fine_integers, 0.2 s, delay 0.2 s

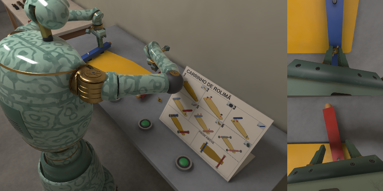R 615 -192 875, 45 2 -89, 4 -100 0, 63. L 612 310 872, 0 0 -100, 20 98 0, 16. Base. Camera -288 -768 1648, 59 46 -67, 62 -79 1
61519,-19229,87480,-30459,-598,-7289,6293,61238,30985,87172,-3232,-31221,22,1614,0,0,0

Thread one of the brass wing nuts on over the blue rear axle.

61497,-19284,84725,-30454,-596,-7311,6293,61222,30945,87300,-3231,-31231,41,44,0,7,0
